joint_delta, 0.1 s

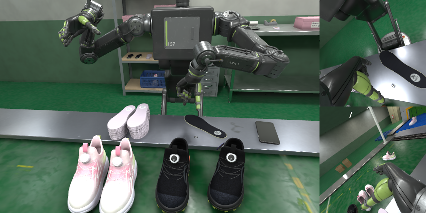R joints -2 61 47 144 -119 83 -72, 395 -347 395, 72 56 -41, 60 -80 -5, 96, tips 15 -12 123, 21 106 124, 4 106 125, -13 107 122, -28 104 102. L joints 65 28 -69 105 92 -93 -82, 381 52 118, 29 -1 -96, 85 46 26, 72, tips 15 12 123, 16 -106 124, 6 -44 75, -10 -40 66, -21 -39 59. Torso joints 400. Camera 1147 40 513, -88 -13 -46, -13 99 -3

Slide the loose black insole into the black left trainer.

R501502500499502501501500 L550487415467537480342499t500500500i500500500m500500500r500500500l499500501 T499
